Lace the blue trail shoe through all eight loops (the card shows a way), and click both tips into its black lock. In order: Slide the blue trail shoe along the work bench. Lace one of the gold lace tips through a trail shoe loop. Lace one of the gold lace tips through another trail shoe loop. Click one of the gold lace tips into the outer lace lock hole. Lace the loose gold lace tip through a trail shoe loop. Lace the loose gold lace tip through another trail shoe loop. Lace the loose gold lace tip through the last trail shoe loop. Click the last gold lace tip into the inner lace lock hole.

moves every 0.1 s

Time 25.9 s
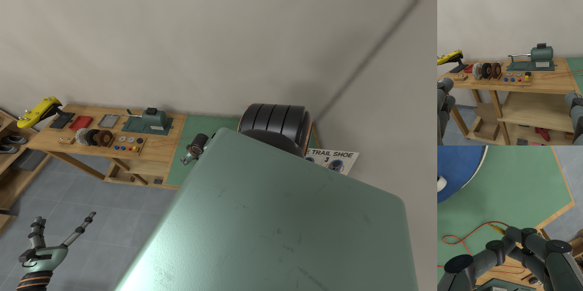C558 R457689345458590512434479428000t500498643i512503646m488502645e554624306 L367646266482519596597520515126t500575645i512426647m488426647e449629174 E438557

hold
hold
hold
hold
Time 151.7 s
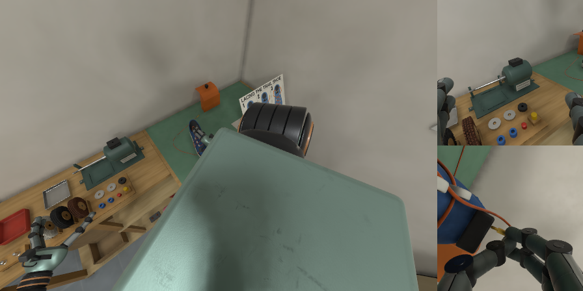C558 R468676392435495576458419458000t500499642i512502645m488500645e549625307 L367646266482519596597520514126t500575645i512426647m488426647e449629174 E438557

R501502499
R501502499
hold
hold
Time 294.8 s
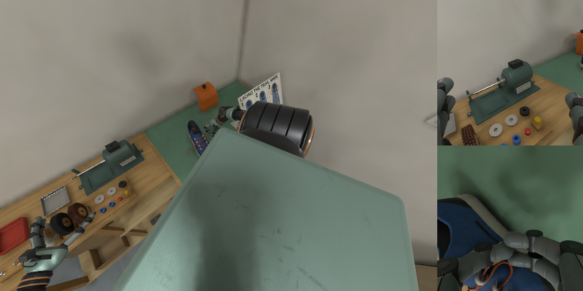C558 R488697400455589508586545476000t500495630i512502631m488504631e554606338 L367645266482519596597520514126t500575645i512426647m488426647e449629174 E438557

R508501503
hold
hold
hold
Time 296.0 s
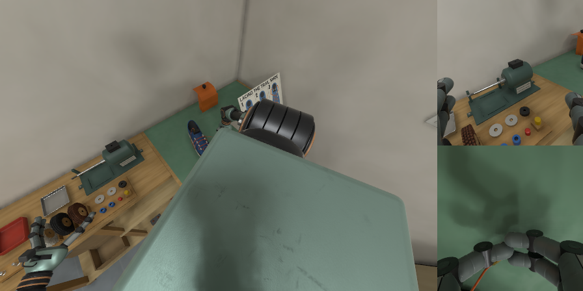C558 R511710402492600499585506447000t500495630i512502631m488504632e542609340 L367645266481519596597520515126t500575645i512426647m488426647e449629174 E438557

R493509497500502497500
R487509496
R491505497501499500500
R496501498
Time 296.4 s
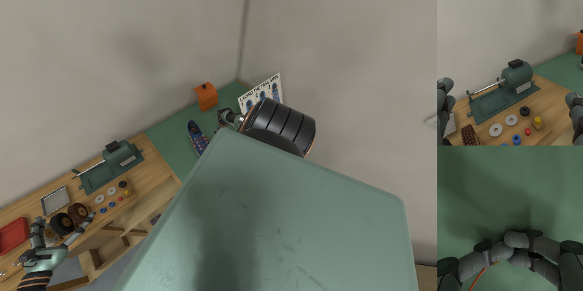C558 R508714401494600499584505446000t500495630i512502631m488504632e535611340 L367646266481519596597520515126t500575645i512426647m488426647e449629174 E438557

hold
hold
hold
hold
Rt500501498i500501499m500499498
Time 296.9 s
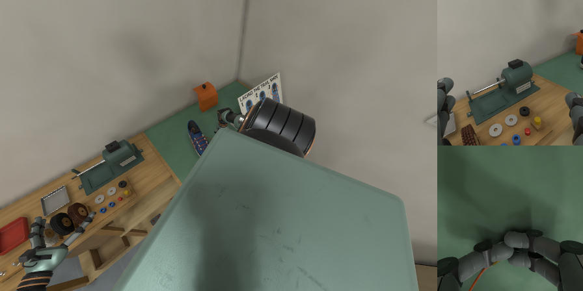C558 R508714401494600499584505447000t500495630i512502631m488504632e535611340 L367645266482519596597520514126t500575645i512426647m488426647e449629173 E438557

Rt500495499i500507500m500505499
Rt500491499i500511499m500509499
Rt500490501i500510500m500510500
Rt500494500
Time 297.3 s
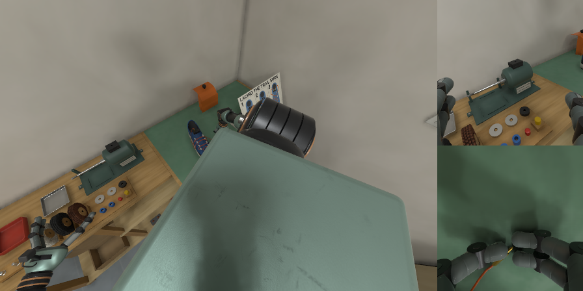C558 R508714401494600499584505447007t500487629i512511630m488511630e535611340 L367645266482519596597520514126t500575645i512426647m488426647e449629174 E438557

Rm500503500
hold
R500497499
R501490500
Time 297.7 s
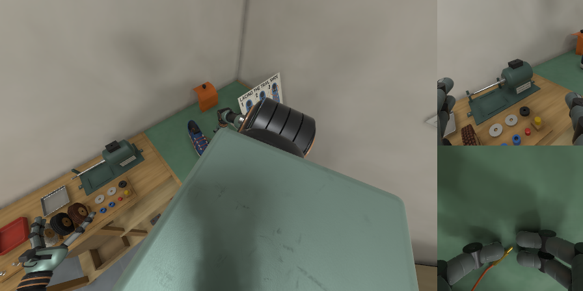C558 R507713401494600499584505447012t500485629i512514631m488514630e535611339 L367646266482519596597520514126t500575645i512426647m488426647e449629174 E438557

R501480500
R502465499
R501456498
R500466497
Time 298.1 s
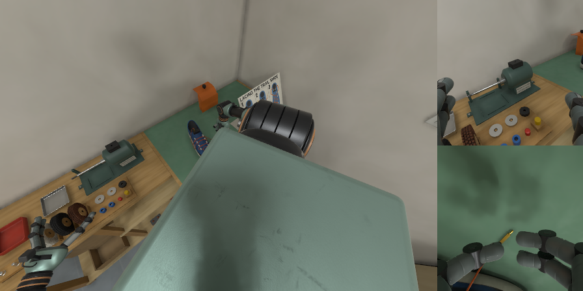C558 R508699401494600500584505447012t500485629i512514631m488514630e547606340 L367645266482519596597520514126t500575645i512426647m488426647e449629174 E438557

R500485497499500501500
hold
hold
R499499500
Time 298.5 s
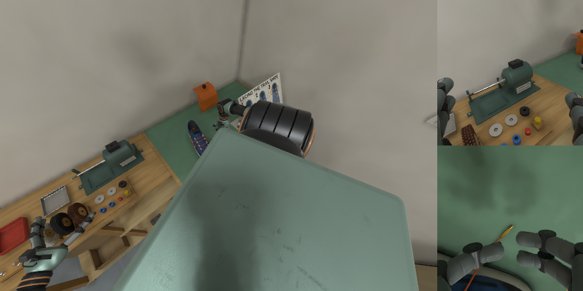C558 R508698401493600499584505447012t500485629i512514631m488514630e550605341 L367646266482519596597520514126t500575645i512426647m488426647e449629174 E438557

hold
Rt500498503i500502502m500502502
Rt500486512i500514512m500515512
Rt500465519i500536518m500536518
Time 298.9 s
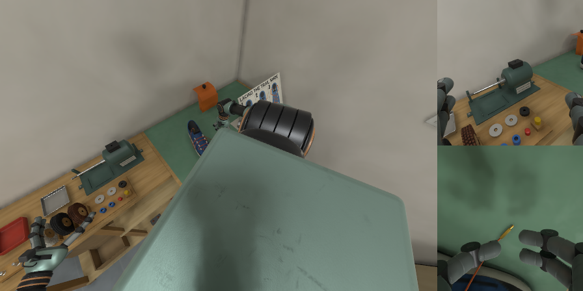C558 R507698401493600499584505447027t500478637i512521638m488522638e550605341 L367645266482519596597520514126t500575645i512426647m488426647e449629174 E438557

Rt500448514i500549514m500549514
Ri500545505m500545505
Rt500474498
Rt500488497i500513498m500513498
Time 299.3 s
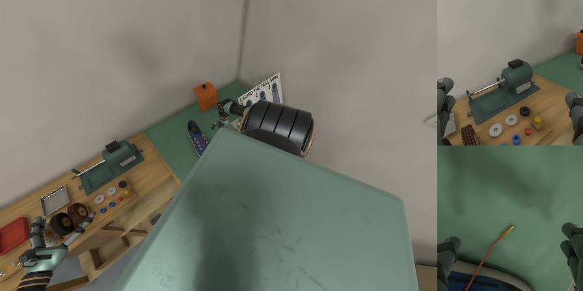C558 R507698401493600499584505447124t500429647i512571648m488571648e550605341 L367646266482519596597520514126t500575645i512426647m488426647e449629174 E438557

Rt500494498
Ri500502499m500502499
hold
R500499499501490500500t500508500i500492500m500492500
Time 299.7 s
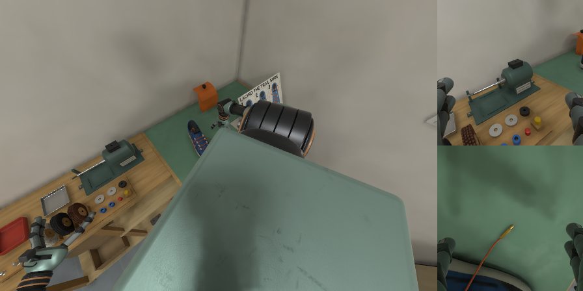C558 R507698401493600499585505447126t500425646i512573647m488574647e550605341 L367645266482519596597520514126t500575645i512426647m488426647e449629174 E438557

R499499498502472500500t500512500i500488500m500488500
R498499498503457500500t500511500m500489500
R498499498503452500500t500508499i500490499m500490499
R497499498503451500500t500507499i500490499m500490499
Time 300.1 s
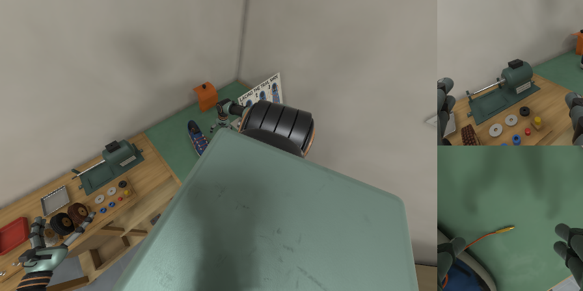C558 R507698401494600499600506504103t500439646i512559647m488559647e549605341 L367645266482519596597520514126t500575645i512426647m488426647e449629174 E438557

R497499497503450499500t500506500i500489500m500489500
R497499497503451499500t500506500i500488500m500488500
R498499498503452500500t500507500i500488500m500488500
R498499499503451500500t500507500i500488500m500488500
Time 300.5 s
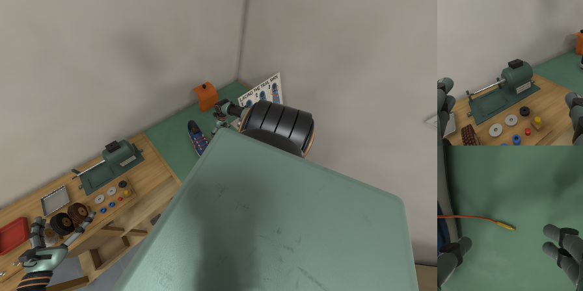C558 R505699401495600499575504567081t500447646i512545647m488545647e548606341 L367645266482519596597520514126t500575645i512426647m488426647e449629174 E438557

R498499498502452500500t500508500i500488500m500488500
R497499498502451500500t500508500i500488500m500488500
R497499498502451500500t500509500i500488500m500488500
R497499498502451500500t500509500i500488500m500488500
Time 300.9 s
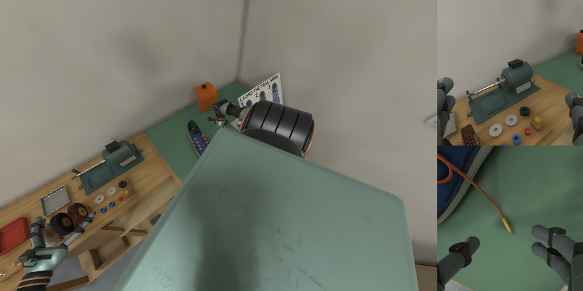C558 R504699400496600499514501599058t500456646i512531647m488531647e547607341 L367645266482519596597520514126t500575645i512426647m488426647e449629174 E438557

R498499498502452499500t500510500i500488500m500488500
R498499498502452499500t500512500i500488500m500488500
R497499498502450500500t500512500i500489500m500489500
R497499498501451500500t500512500i500494500m500494500
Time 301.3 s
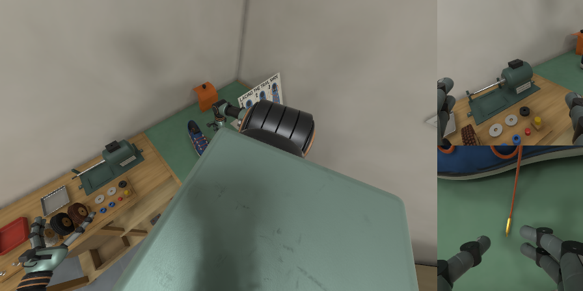C558 R503699400497600499448499585031t500470646i512518647m488518647e546607340 L367645266482519596597520514126t500575645i512426647m488426647e449629174 E438557

R497499498501451500500t500512500i500496500m500496500
R498499498502452499500t500512500
R498499498502451499500t500503499i500496499m500496499
R497499498501450499500t500503500i500499500m500499500
